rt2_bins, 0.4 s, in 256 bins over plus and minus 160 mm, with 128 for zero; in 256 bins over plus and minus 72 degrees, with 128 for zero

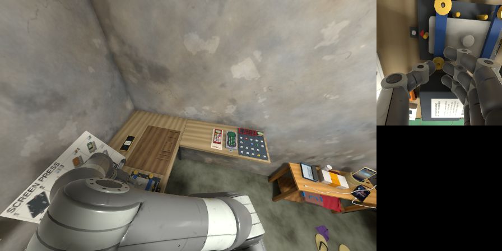R 246 490 81, -1 -3 -100, -25 -97 3, 12, tips 0 -19 176, 30 16 178, 0 16 178, -30 16 178. Base. Camera 19 153 831, 67 -3 -74, -5 -100 0

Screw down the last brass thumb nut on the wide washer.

0 128 128 128 128 128 209 236 128 128 128 128 128 128 128 128 128 128 128 128 128 128 128
